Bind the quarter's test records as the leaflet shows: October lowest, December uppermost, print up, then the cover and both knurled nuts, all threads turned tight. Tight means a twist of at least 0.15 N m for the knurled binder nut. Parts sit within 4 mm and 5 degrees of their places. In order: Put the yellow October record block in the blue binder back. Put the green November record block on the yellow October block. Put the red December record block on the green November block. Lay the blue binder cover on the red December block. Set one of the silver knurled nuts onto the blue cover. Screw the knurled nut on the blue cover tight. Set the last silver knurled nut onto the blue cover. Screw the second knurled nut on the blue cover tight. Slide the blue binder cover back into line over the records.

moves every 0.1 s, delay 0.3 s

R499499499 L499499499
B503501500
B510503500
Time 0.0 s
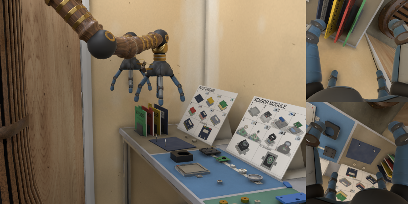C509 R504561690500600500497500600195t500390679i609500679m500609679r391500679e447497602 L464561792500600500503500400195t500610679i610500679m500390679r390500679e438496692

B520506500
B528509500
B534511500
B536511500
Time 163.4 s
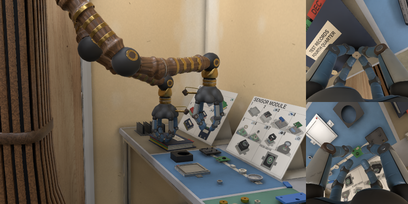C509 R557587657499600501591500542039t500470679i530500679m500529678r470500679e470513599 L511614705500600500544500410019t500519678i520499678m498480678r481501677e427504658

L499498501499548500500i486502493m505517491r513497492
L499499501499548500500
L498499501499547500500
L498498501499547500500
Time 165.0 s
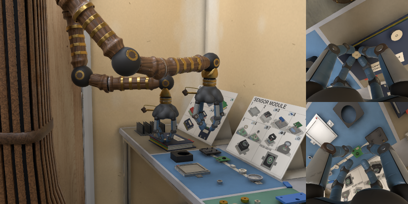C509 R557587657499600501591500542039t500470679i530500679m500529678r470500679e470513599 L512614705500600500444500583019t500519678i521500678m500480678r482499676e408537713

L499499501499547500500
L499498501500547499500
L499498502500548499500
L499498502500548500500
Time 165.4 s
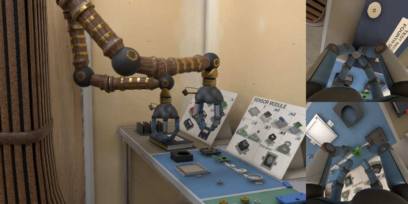C509 R557587657499600501591500542039t500470679i530500679m500529678r470500679e470513599 L512614705499600500505500600019t500519678i521500678m500480678r482499676e408538719

L499498501500547500500m504517490r511500494e502500497
L499498500500544499500
L499498500500528499500
hold
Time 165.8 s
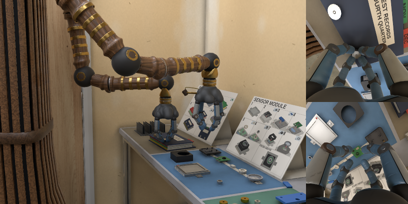C509 R557587657499600501591500542039t500470679i530500679m500529678r470500679e470513599 L511614705499600500576500565019t500519678i521500678m500480678r482499676e409538722

L499498500500501500500t500492495i488500494m504515491r509500495
Lt500493496i490500495m504512493r506500497
Lt500495498i493500497m503510495r504500498
Lt500498499i497500499m501503498r502500499
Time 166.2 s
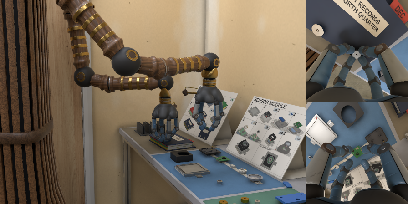C509 R557587657499600501591500542039t500470679i530500679m500529678r470500679e470513599 L511614705500600501596500528019t500519678i521500678m500480678r482499676e408538723

L499498501499498500500t500500499i500500499m499500500r500500499
L499497501499496500500t500501500i501500500m500499500r499500500
L499496501500492500500t500501500i502500500m500499500r498500500
L498496501501477500500t500502500i502500500m500498500r498500500
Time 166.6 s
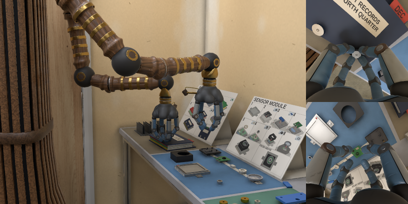C509 R557587657499600501591500542039t500470679i530500679m500529678r470500679e470513599 L511614705500600501596500528021t500520678i522500679m500479678r481499677e408538723

L498496501500460500500t500503500i503500500m500497500r497500500e501499492
L499497501500453500500t500504500i502500500m500496500e501498491
L499499500500452500500t500504500i502500500r496500501
L498500501500452500500m500497500e501499489
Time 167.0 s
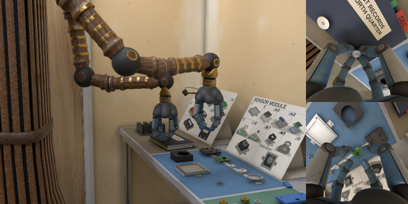C509 R557587657499600501591500542039t500470679i530500679m500529678r470500679e470513599 L511613705500600501589500545024t500522678i524500678m500478678r479499677e408538723

L498500501500452500500t500502501r497501502
L498499500500452500500
L499499500500452500500r498501501
L499499500500453500500r499500500e502497482
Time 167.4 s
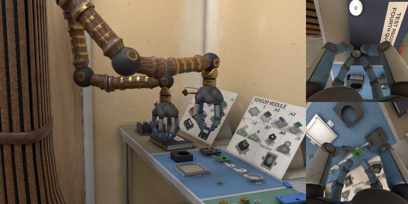C509 R557587657499600501591500542039t500470679i530500679m500529678r470500679e470513599 L511613706500600500529500596033t500526678i526500678m500474678r475499677e408538721

L498499500500453500500i501500500
L498500500500452500500e501496476
L498500501500452500500
L497499499500452501500e502492467
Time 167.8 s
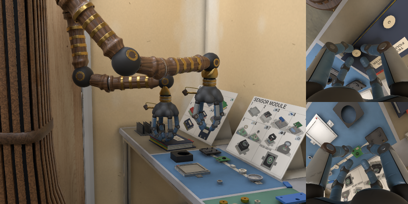C509 R557587657499600501591500542039t500470679i530500679m500529678r470500679e470513599 L512612706500600500458500591035t500527679i527500678m500473678r473500679e408538718

L498499500501452501500
L499499499501453500500e505488459
L499499500501453500500
L498499500500452500500
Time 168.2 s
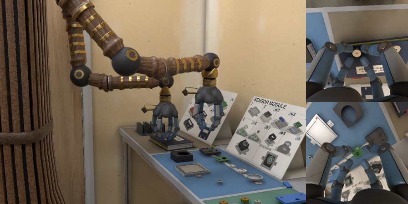C509 R557587657499600501591500542039t500470679i530500679m500529678r470500679e470513599 L511613705499600499408500539035t500527679i527500678m500473678r473500679e407536708

L499499501501452500500
L499499501501452500500e512479460
L499498501501452500500
L499498500501453500500
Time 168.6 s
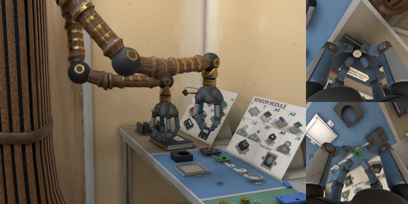C509 R557587657499600501591500542039t500470679i530500679m500529678r470500679e470513599 L511613706500600499405499468035t500527679i527500678m500473678r473500679e408530691

L499499500501453500500
L499500500501452500500
L500500501501452500500
L500500501501453500500
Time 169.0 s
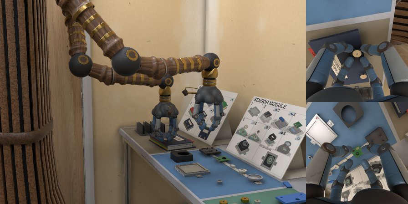C509 R557587657499600501591500542039t500470679i530500679m500529678r470500679e470513599 L511613705500600499451499413035t500527679i527500678m500473678r473500679e414521675

L499500501501453500500
L499501501501452500500
L499501501501456500500
L499500500501473500500
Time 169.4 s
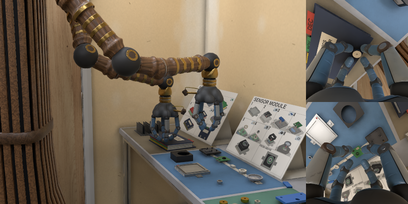C509 R557587657499600501591500542039t500470679i530500679m500529678r470500679e470513599 L511613705500600499521499402035t500527679i527500678m500473678r473500679e422510663

hold
L499499501500499500500
hold
Lt500497500i498500500m500502500r502500500
